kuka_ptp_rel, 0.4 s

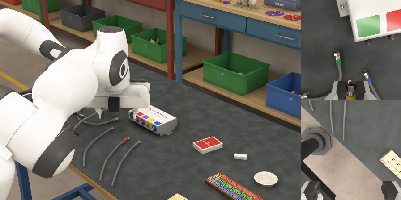R joints 127 -34 -87 108 -34 70 -188, 586 -97 269, 5 10 -99, 84 -54 -1, 80. L joints 2 32 3 95 -2 48 5, 757 308 82, 8 0 -100, -1 -100 0, 12. Camera 48 -1336 968, 42 80 -44, 88 -48 -3

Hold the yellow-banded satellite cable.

L: PTP_REL {A1 0.87, A2 -0.91, A3 0.47, A4 -7.27, A5 0.62, A6 11.57, A7 1.19}
L: GRIP(7.4)
